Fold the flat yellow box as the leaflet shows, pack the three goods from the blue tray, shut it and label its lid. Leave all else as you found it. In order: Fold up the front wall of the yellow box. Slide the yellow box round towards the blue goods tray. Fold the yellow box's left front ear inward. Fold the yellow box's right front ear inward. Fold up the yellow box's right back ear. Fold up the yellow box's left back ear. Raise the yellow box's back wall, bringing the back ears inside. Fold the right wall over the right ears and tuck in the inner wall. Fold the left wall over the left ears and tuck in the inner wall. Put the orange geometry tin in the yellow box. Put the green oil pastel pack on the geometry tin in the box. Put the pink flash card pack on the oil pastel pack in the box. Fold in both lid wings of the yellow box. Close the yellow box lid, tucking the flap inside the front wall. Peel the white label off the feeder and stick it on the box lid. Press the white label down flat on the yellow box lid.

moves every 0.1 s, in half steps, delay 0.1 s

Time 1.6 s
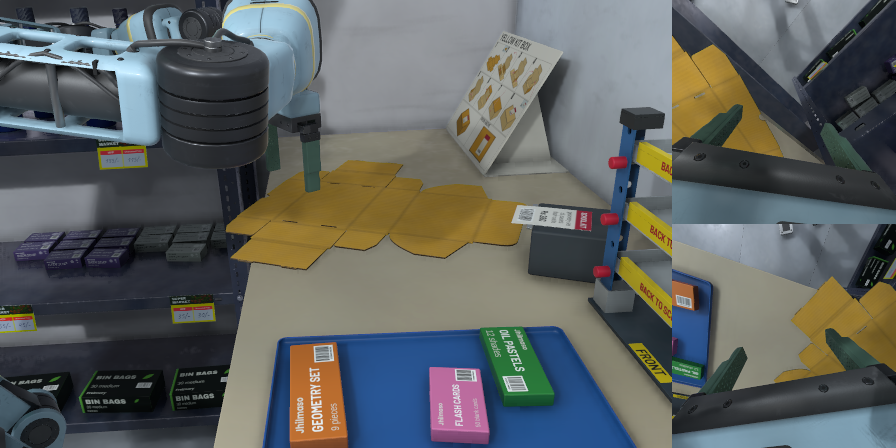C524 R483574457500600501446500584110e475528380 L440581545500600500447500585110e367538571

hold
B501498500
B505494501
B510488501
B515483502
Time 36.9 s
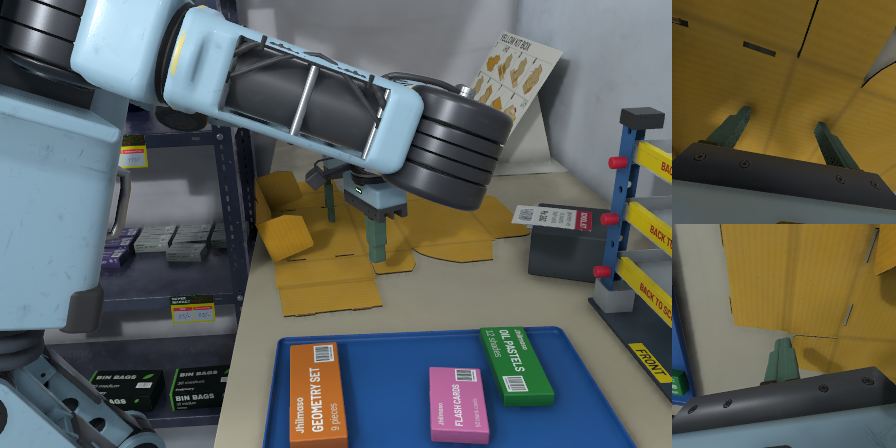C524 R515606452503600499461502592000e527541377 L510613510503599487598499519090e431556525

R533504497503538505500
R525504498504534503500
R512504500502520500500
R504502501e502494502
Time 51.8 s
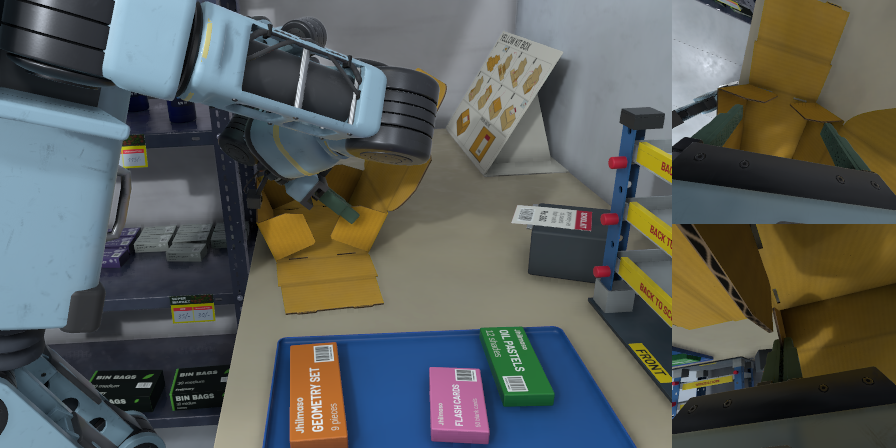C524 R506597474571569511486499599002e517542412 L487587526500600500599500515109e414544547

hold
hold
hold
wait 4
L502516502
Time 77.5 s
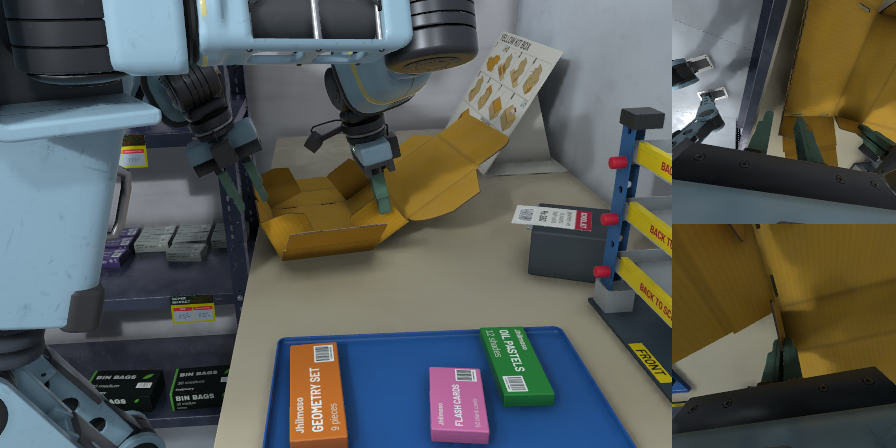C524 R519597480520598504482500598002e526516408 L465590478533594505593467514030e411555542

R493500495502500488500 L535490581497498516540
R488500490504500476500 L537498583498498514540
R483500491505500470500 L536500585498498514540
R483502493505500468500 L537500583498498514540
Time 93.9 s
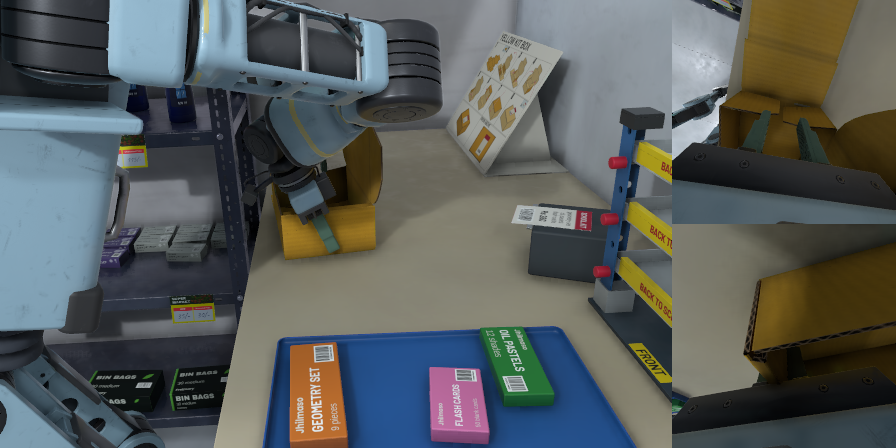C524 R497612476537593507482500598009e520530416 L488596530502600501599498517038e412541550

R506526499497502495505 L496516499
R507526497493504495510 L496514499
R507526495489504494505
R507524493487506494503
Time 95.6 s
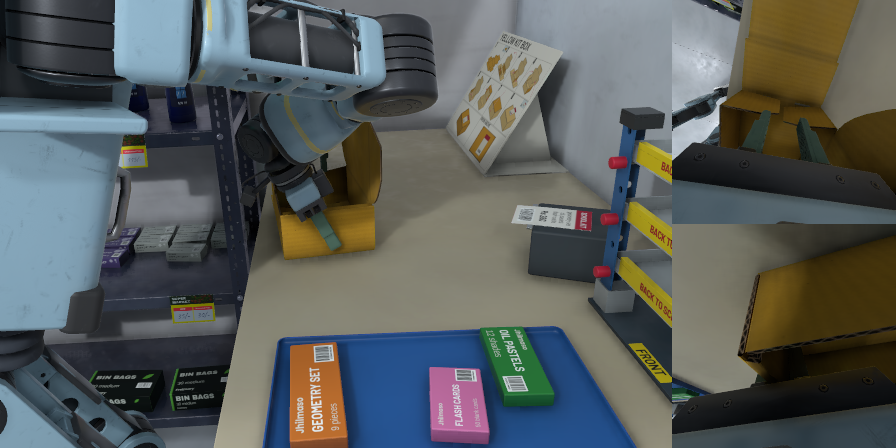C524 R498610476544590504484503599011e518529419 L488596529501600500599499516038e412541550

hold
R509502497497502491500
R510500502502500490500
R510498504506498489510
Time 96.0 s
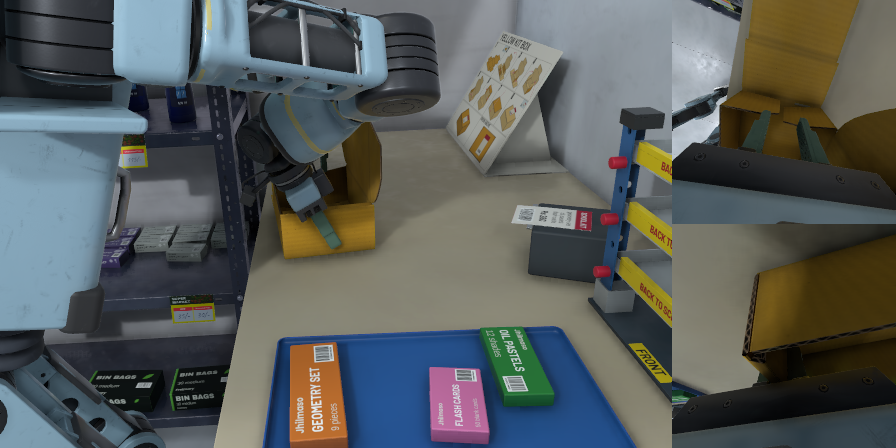C524 R498610476543590506483501599009e519529418 L488596530501600500599499516038e412541550

R508498499506498489505
R503504494
R501508494
R501510496
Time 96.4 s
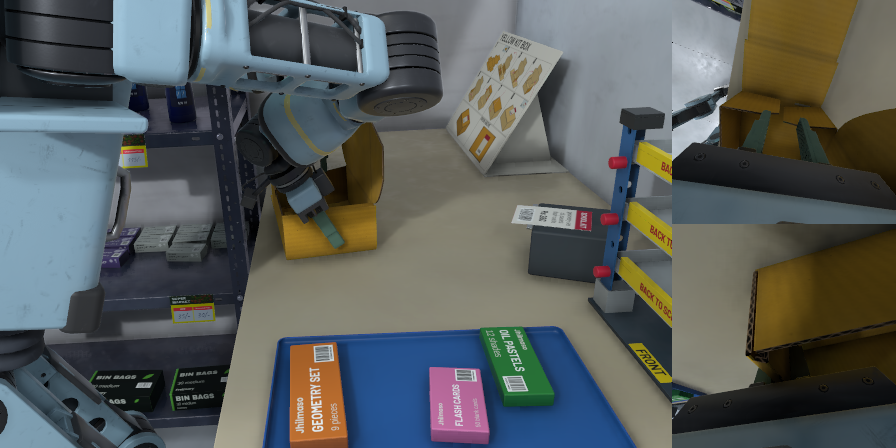C524 R499609476547588510482499598014e519528418 L488596530501600500599499517038e412541550

R501516496
R500520498
R501524496
R501526496
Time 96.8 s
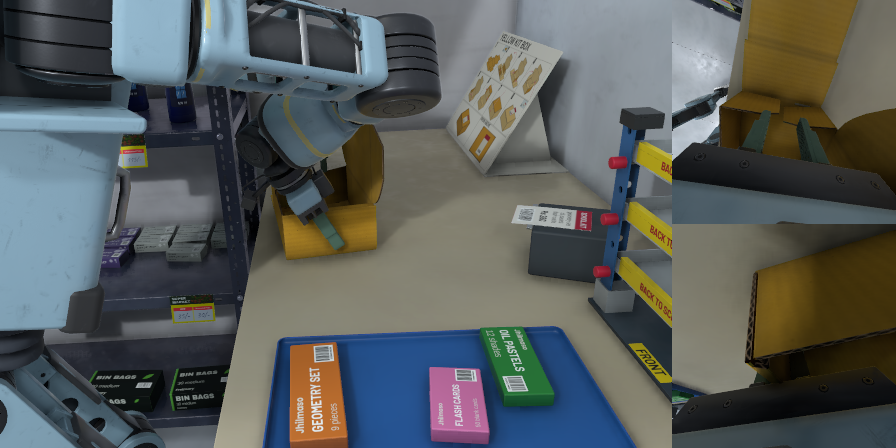C524 R499610476547588510482499598014e519529418 L488596530501600500599499517038e412541550

R501528496
R503528496
hold
hold
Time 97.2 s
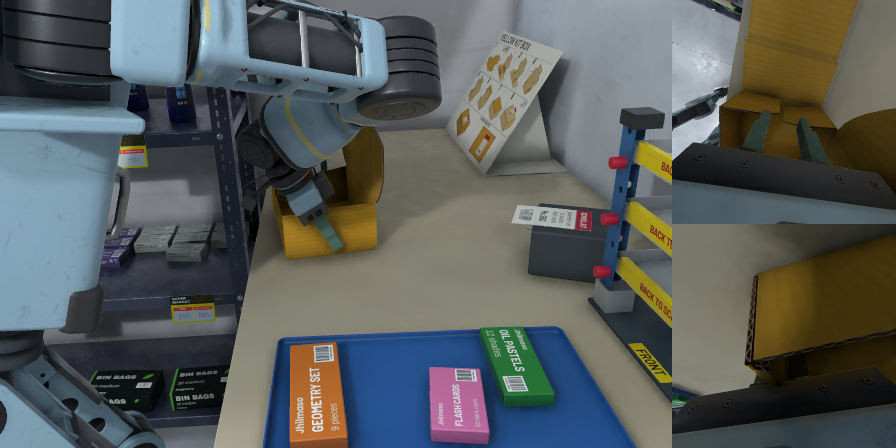C524 R498611476545589510482498598014e519530417 L488596530501600501599499517038e412541549

hold
R501514496492502497503
R499504496488504502507e494494513
R496500497487506504500
R498500500489504504479
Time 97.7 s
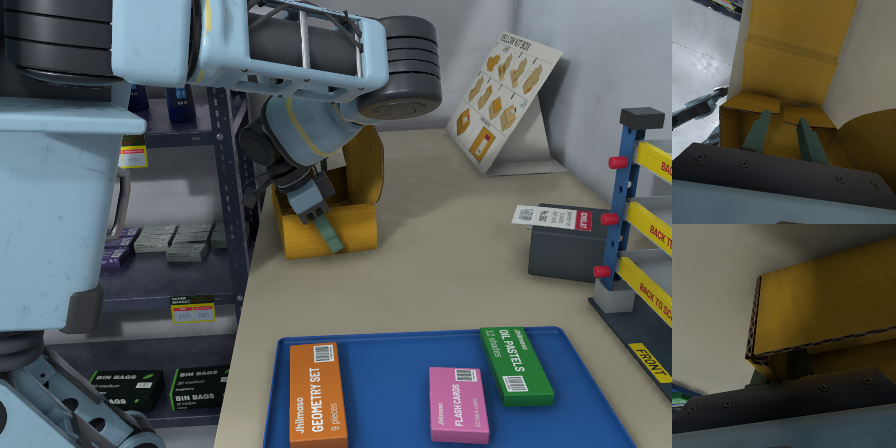C524 R498611475542591505483502599021e519529417 L488596530501600500599499517038e412541550

R498502500491504503500
R498502498496502501500
hold
R503506496
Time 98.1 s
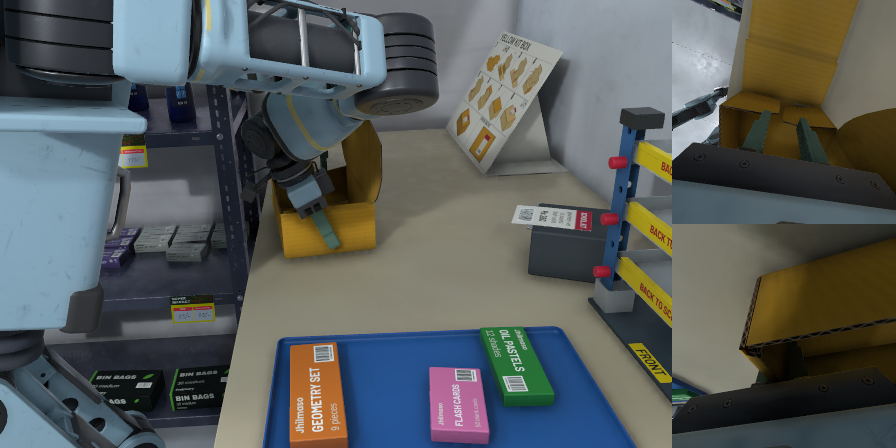C524 R497610476540592502484504599011e519529418 L488596530501600501599499517038e412541550

R503506496495502503500
R500508498499500506500
R500510500501500506500
R500510502501500506500
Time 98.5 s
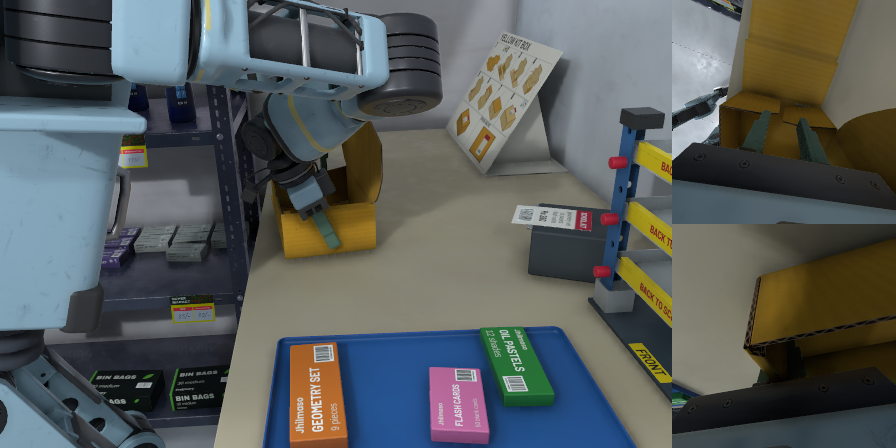C524 R497610476539592506483501598009e520529417 L488596530501600500599499517038e412541550

R500510502501500506500
hold
hold
R500516502499500506507
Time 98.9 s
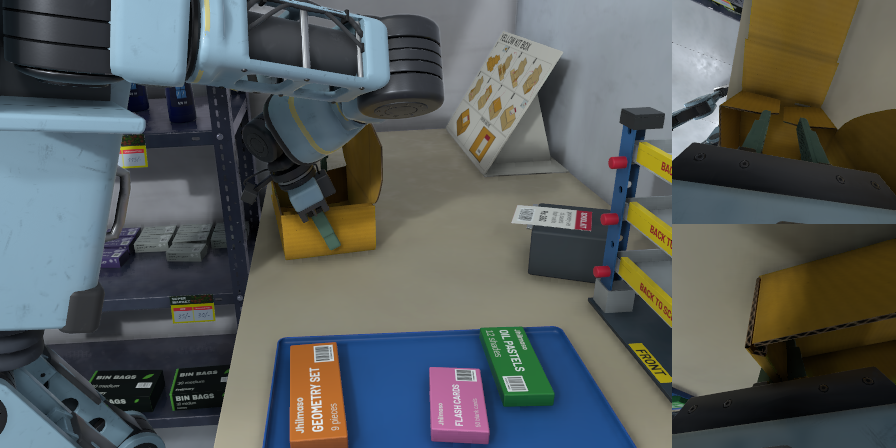C524 R497610476539592507482500598009e520529416 L488596530501600500599499517038e412541549

R500522500499500504500
R502524500500500500500
R504524501501500496507
R508522501502500490500
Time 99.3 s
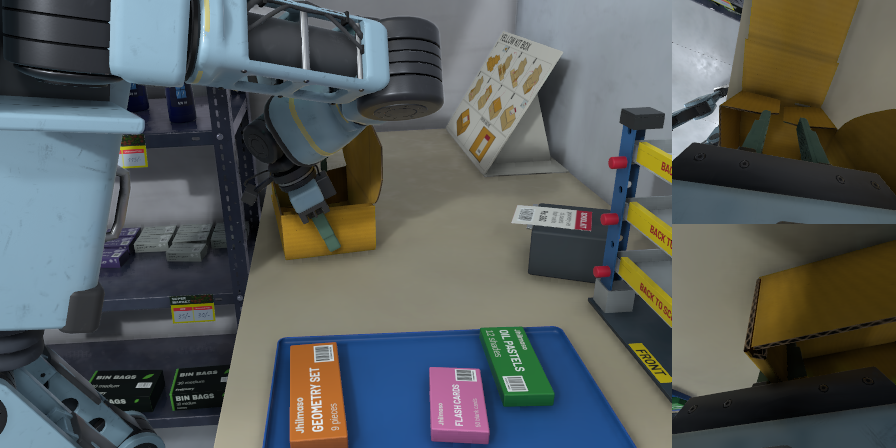C524 R497611476538592507482500598009e520530416 L488596530501600501599499517038e412541549

R510520502503500484500
R514518502504500478500e487508520
R516516503504500474500e484506524
R514516502504500476500
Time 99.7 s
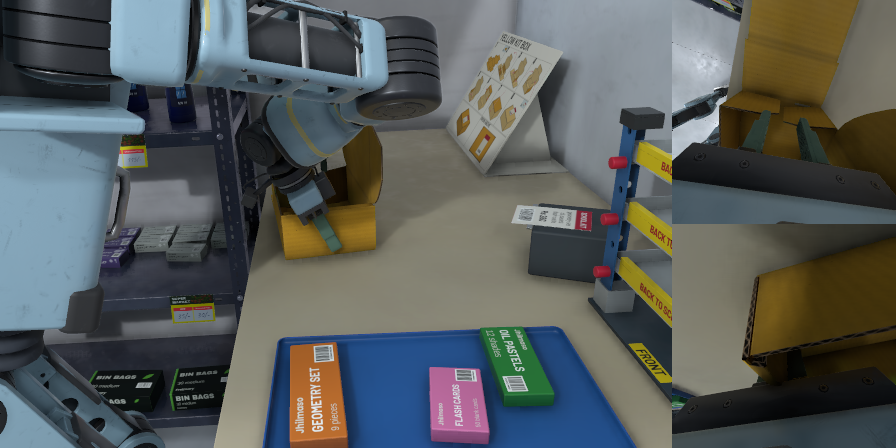C524 R498611476542590508482499598009e519530417 L488596530501600501599499517038e412541549

R512518502
hold
hold
R510520502503500484500
R512522502501500482500
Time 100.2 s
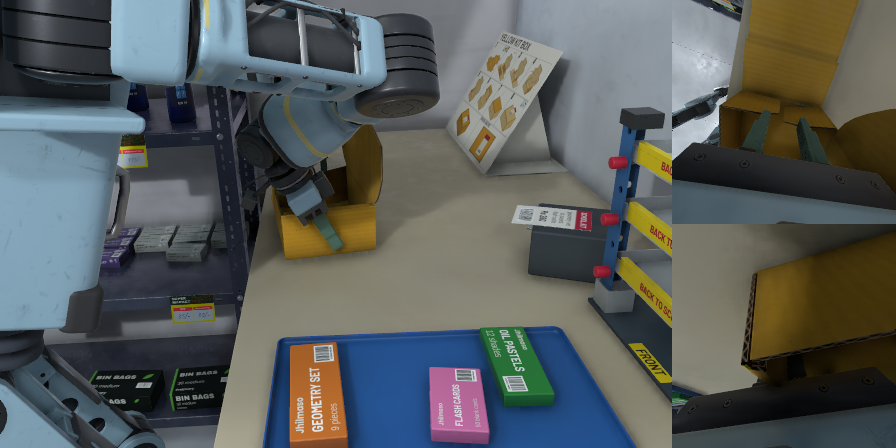C524 R498611476546589509483499598009e519529418 L488596530501600501599499517038e412541549

R512522502501500480500
R514522502504500478500
R512524502503500482507
R510524502
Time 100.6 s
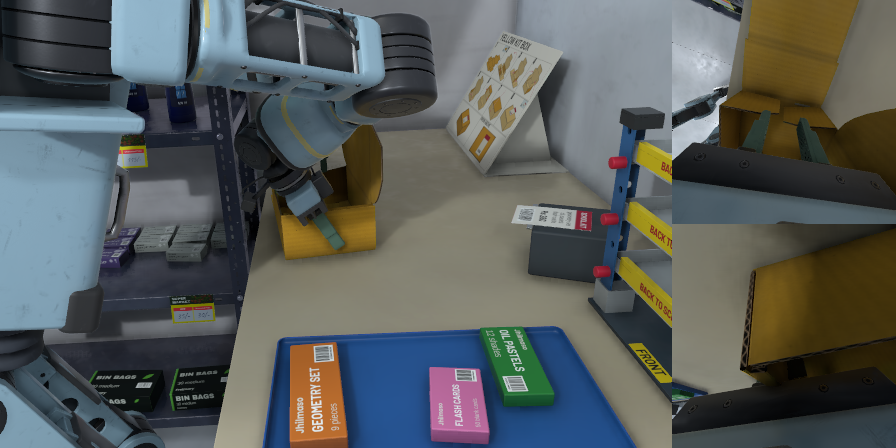C524 R499610476549587509483500598010e518529419 L488596530501600501599499517038e412541549

hold
hold
hold
hold
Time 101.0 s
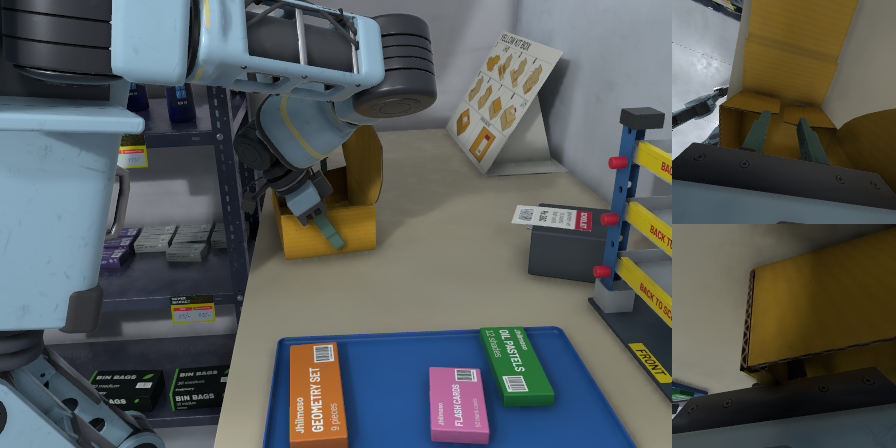C524 R499610476549586509483499598010e518529419 L488596530501600501599499517038e412541549

R509524497496502485510
R508524491492506488517
R506526487487510492500
R505528485483510493500
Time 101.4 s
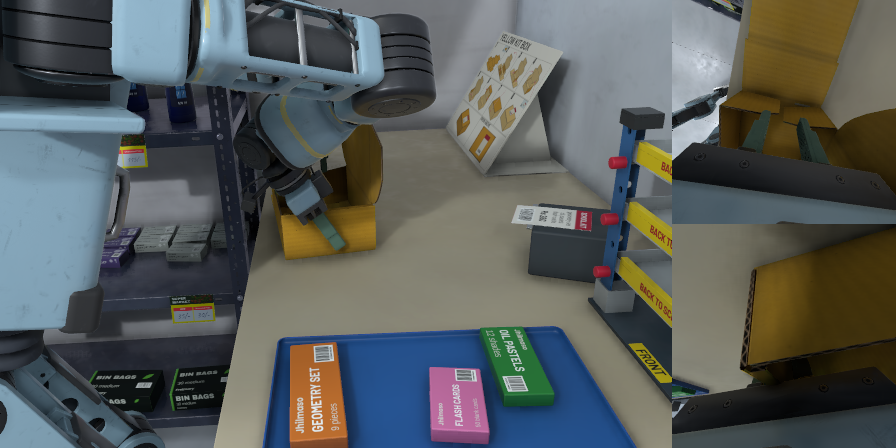C524 R499610476550587507484502599025e518529419 L488596530501600501599499517038e412541549

R504526488489508494500
R503524494495504495497 L498510502
R500520500502500502500 L498492502
R497516506507496507482 L494472499
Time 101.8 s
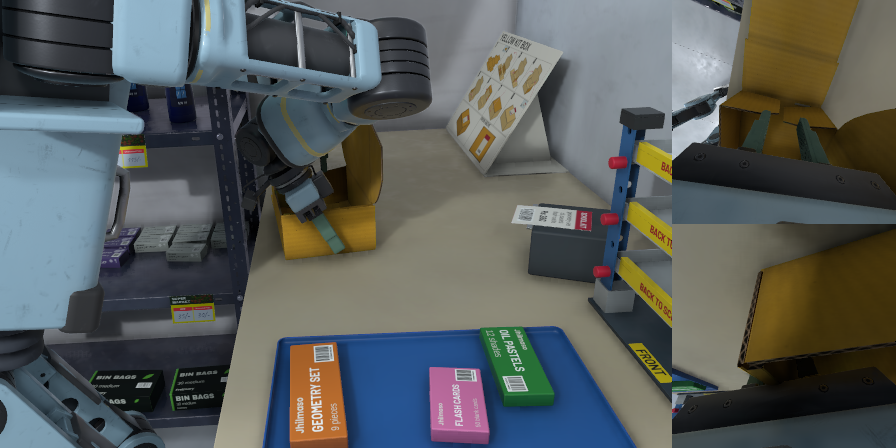C524 R499610474548588499487508599025e517530420 L488596530501600500599499517038e413541549

R497512508509494508500 L480458497
R497508506509494506500e508498489 L466462494
R495506503505496505500e503496496 L474480496
hold
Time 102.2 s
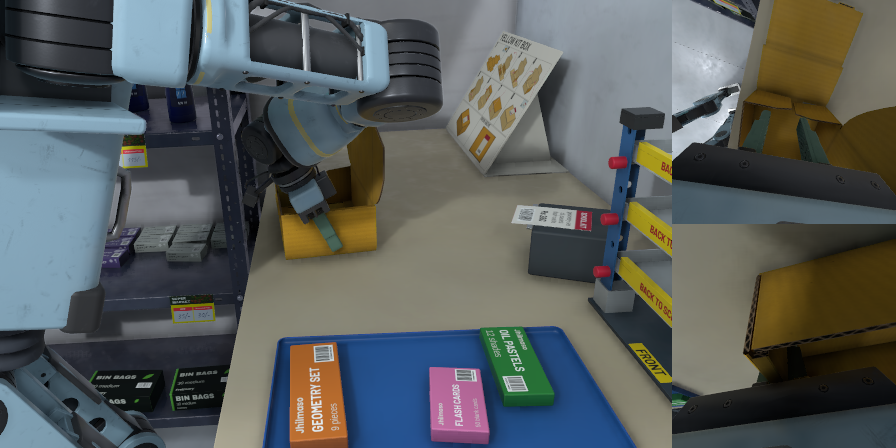C524 R498611476541591507483500599010e520530416 L484589529500600500599500516038e410539552

R498502502500500500496
R499500496 L502506500500496502500
R501500472500504500500 L509510508500484500500
R503500446500508500500 L518518513500470500462
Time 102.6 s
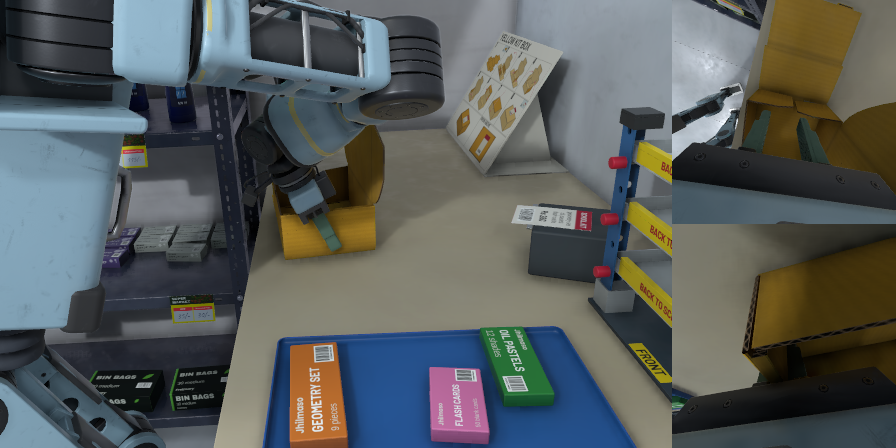C524 R498611476540591508483499599009e520529416 L483588529499600500598501518038e409538552

R503502434500512500500 L522522514500462500500
R503502434500512500500e519498459 L522522514500462500500
R503502434500512502500e519496459 L521522518500462500500
R505502434500512500500e518498454 L521522518500462500500
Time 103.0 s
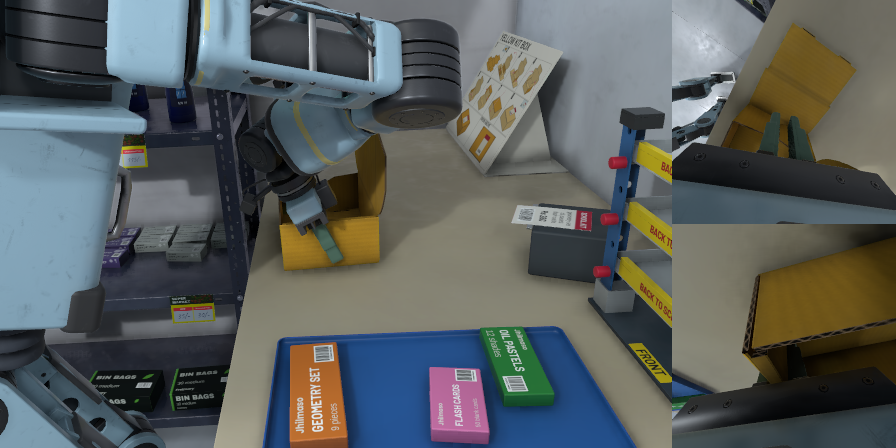C524 R498611463541591505490499600009e524530408 L487592532499600500591501542006e412540550

R505502432500512500500e516502452 L520522515500462500500
R503500436500512500500e514500454 L522520516500462500500
R501502443500512500500 L522522516500462500500
R503502458500510500500 L522518516500462498500
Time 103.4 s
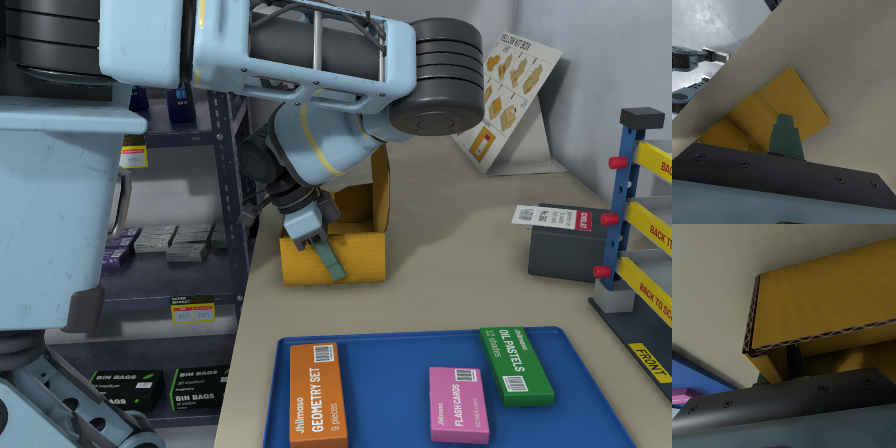C524 R499611448541591501499499600009e527529398 L492596536499600500575501566000e415542547

R500504476 L520522515500462500500
R499502494500502500500 L521522518500462500500
R500508500 L522522516500462500500
R500512500 L522522516500462500500
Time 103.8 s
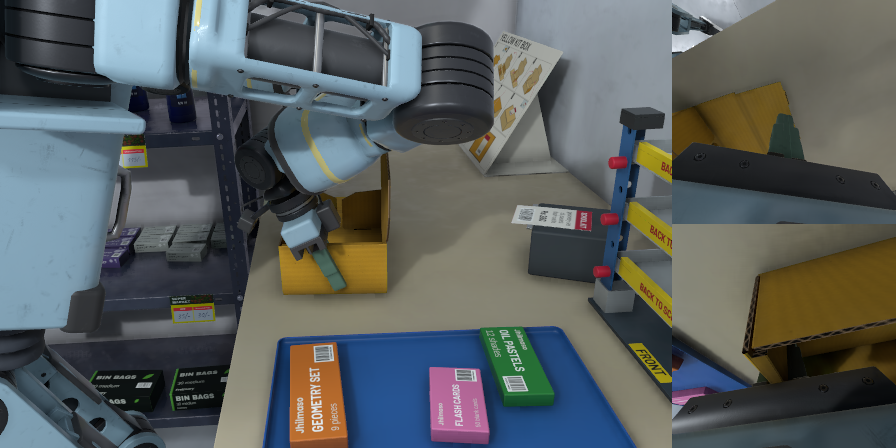C524 R500611442541591499504499600009e528530393 L497600539500600499553501585000e419544544

R500514498 L522520516502462500500
L522520516502462500500
L518516515500462500500
L514512513500464500500
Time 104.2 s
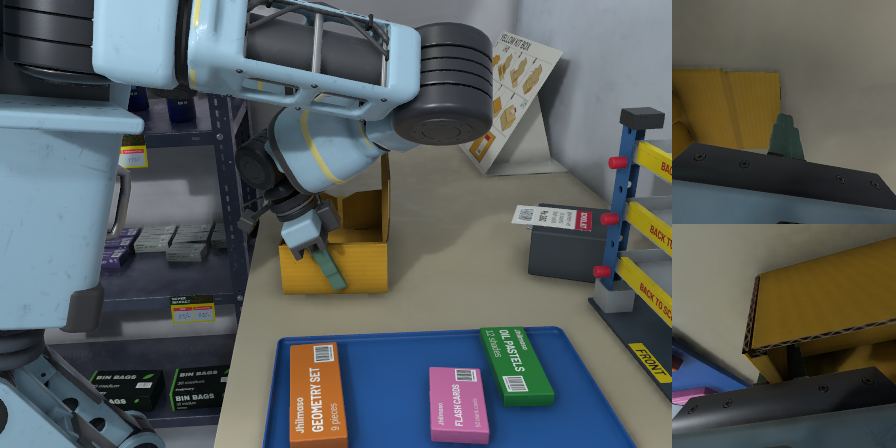C524 R500611443541591499504499600009e528530393 L501604543499600500526501597000e424545540

L509508506500478500500
hold
hold
hold
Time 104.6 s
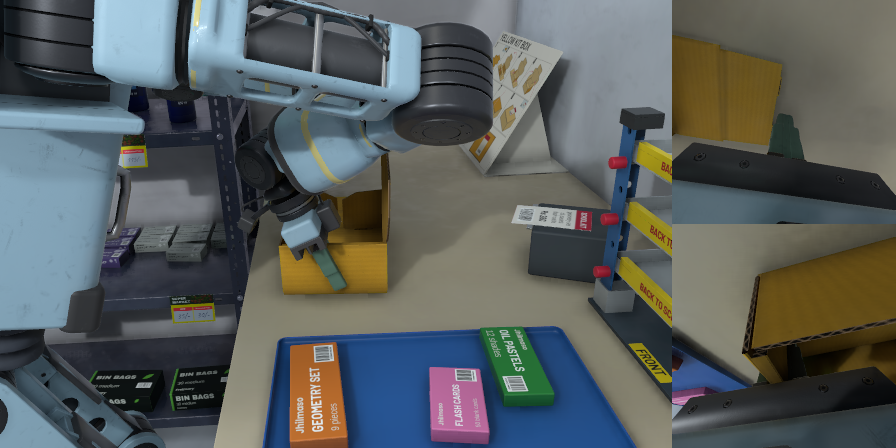C524 R500611443541591499504499600009e528530393 L503606544500600499509501600000e427545538

hold
L503524505504500499500
L505548507508500499500
L502546500
L501526492
